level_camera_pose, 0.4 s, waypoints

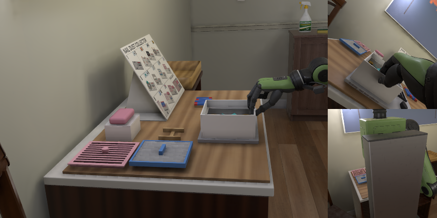R 261 371 1120, -47 87 15, -86 -49 12, 0, tips 15 40 124, 23 55 125, 7 53 126, -11 43 56. Base. Camera 1238, -2 30 95, 100 6 0
R565593530453587515414451512000t500500500i500500500m500500500r500500500 B500500500

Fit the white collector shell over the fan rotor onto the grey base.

R565593530453587515413451512007t500495500i500505499m499505500
